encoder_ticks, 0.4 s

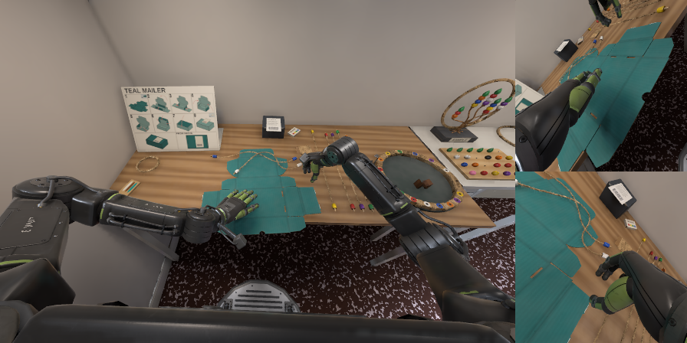R joints 40 33 -39 94 37 -79 23, 542 -194 873, -12 -3 -99, 97 21 -12, 38, tips 15 21 124, 24 73 126, 6 73 125, -9 41 66, -21 39 59. L joints 67 44 -111 129 7 -61 86, 362 74 835, 9 -7 -99, -89 45 -11, 29, tips 56 -104 75, 27 -143 97, 4 -152 103, -18 -144 99, -40 -123 85. Torso joints 453. Base. Head 2 50. Camera 100 2 1417, 64 2 -77, 4 -100 0
2502,2425,1600,3120,2473,1155,2314,38,15,21,124,24,73,126,6,73,125,-9,41,66,-21,39,59,2812,2552,783,3516,2128,1352,3021,29,56,-104,75,27,-143,97,4,-152,103,-18,-144,99,-40,-123,85,453,0,0,2048,2071,2617

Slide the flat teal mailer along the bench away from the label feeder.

2500,2429,1597,3125,2487,1137,2307,38,15,21,124,24,73,125,6,73,125,-10,41,65,-21,39,59,2951,2646,812,3488,2406,1370,2960,29,56,-104,75,27,-143,97,4,-153,102,-18,-146,96,-40,-122,86,453,0,0,2048,2071,2618
